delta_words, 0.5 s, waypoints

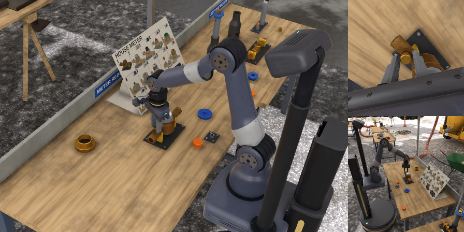R 1 1214 1373, -1 100 0, -55 0 84, 29. Base. Camera 1314, 4 64 76, 100 -6 0

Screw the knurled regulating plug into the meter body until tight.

R right 1 up 1 near 1 ccw 63 B500500500
